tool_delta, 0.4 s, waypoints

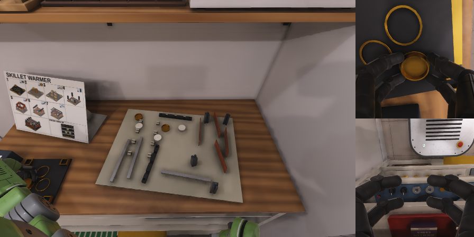R 191 823 64, 0 100 1, -100 0 0, 34, tips 19 -25 130, 18 25 131, -18 25 131, -18 -25 130. L -616 682 248, 1 100 -1, -25 -1 -97, 34, tips 19 26 147, 18 -24 146, -18 -23 145, -18 26 146. Base. Head 0 49. Camera 1591, 0 75 66, 100 0 0

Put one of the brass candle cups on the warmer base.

R500500500500500500500t500500500i500500500m500500500r500500500 L501500502500500500509t500503500i500495501m500491501r500503501 B500500500 E499500
